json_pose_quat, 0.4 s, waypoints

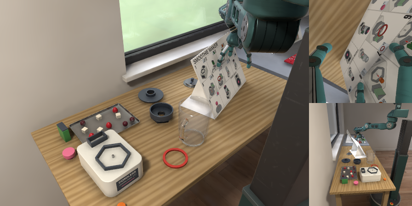R 527 -342 186, 2 1 -100, 87 48 2, 146, tips 0 -81 152, 71 41 153, -70 40 153. Base. Camera -313 470 742, 74 -33 -59, -42 -91 -2
{"arm": {"position": [0.527, -0.342, 0.186], "rotation": [0.006, 0.508, 0.862, 0.010], "gripper": 0.146, "thumb": [0.000, -0.081, 0.152], "index": [0.071, 0.041, 0.153], "middle": [-0.070, 0.040, 0.153]}, "base": [0.000, 0.000, 0.000]}

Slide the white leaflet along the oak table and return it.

{"arm": {"rotation": [0.007, 0.508, 0.861, 0.009], "gripper": 0.145, "index": [0.069, 0.040, 0.153], "middle": [-0.070, 0.041, 0.152]}, "base": [0.005, 0.000, 0.001]}
